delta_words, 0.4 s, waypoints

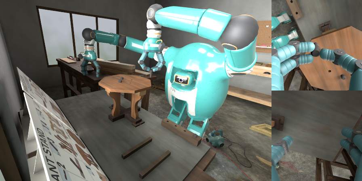R -276 230 847, 1 100 -1, -90 1 44, 87, tips 0 -53 145, 12 52 146, -12 52 147. L 79 141 619, 1 100 0, -95 1 -31, 8, tips 0 13 129, 12 -11 131, -12 -13 131. Base. Camera 1248, 2 36 93, 100 -5 0

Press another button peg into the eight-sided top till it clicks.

R right 0 tipaway 0 open 1t500500500i500500500m500500500 L left 86 down 23 away 46 tipaway 0 close 8t500496498i500503498m500506497
